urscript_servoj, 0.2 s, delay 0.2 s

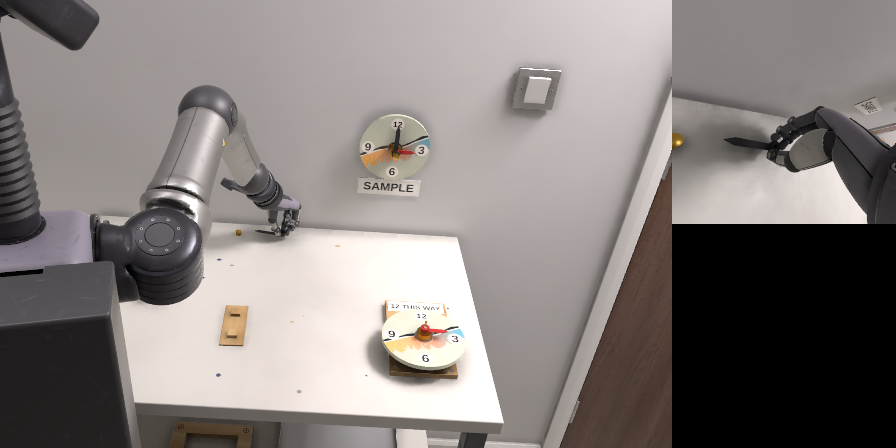R joints 113 15 -14 75 -65 -19 101, 570 -407 26, 0 0 -100, 52 -85 0, 8, tips 12 27 104, 21 49 106, 5 48 105, -9 35 50. Torso joints 784. Base. Camera -627 -185 830, 81 -23 -54, -24 -97 6
servoj([1.9789, 0.2700, -0.2372, 1.3157, -1.1425, -0.3249, 1.7562])
rq_move(228)
set_thumb([0.012, 0.027, 0.104])
set_index([0.021, 0.049, 0.106])
set_middle([0.005, 0.048, 0.105])
set_ring([-0.009, 0.035, 0.050])
set_torso([0.784])
set_base([0.000, 0.000, 0.0000])

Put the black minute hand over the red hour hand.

servoj([2.2354, 0.2566, -0.3606, 1.5796, -1.0993, -0.3745, 1.8240])
rq_move(255)
set_thumb([0.013, 0.035, 0.102])
set_index([0.019, 0.046, 0.104])
set_middle([0.005, 0.046, 0.105])
